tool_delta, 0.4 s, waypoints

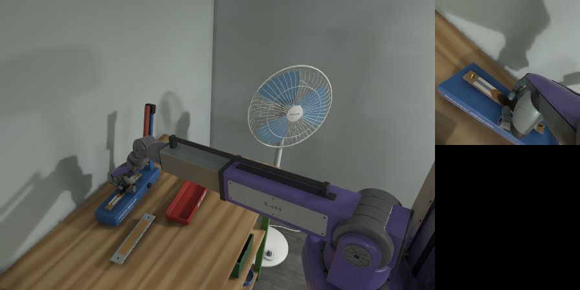R -304 807 881, 8 100 -6, -93 9 35, 0, tips 17 33 104, 18 63 104, 7 32 71, -8 28 65, -17 31 57. Base. Camera 860, 2 56 83, 100 -4 0

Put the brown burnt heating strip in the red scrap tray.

R500499495502501501500t500510495i501492496m500501498r500500499l501500501 B500500500
